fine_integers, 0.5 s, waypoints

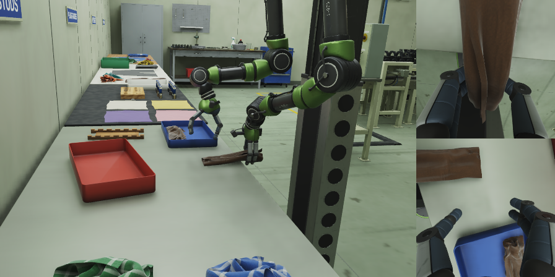R 330 -156 906, 25 32 -91, 97 -9 24, 85, tips 0 -52 145, 12 51 147, -12 50 147. L 165 -43 824, 0 0 -100, -1 -100 0, 4, tips 0 12 146, 12 -11 147, -12 -8 146. Base. Camera 637 1257 1316, -22 -93 -29, -98 21 4
33039,-15551,90627,-21893,-20819,-6343,8508,0,-5203,14504,1152,5059,14661,-1152,4971,14701,16514,-4262,82424,-31381,166,-51,413,0,1174,14642,1151,-1115,14749,-1152,-783,14605,0,0,0

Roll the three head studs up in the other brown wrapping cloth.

33033,-15538,90628,-21894,-20818,-6339,8510,0,-5176,14506,1151,5091,14646,-1152,5006,14699,16542,-4305,83026,-31389,174,-54,0,0,840,14494,1151,-831,14688,-1152,-741,14589,8,-5,0
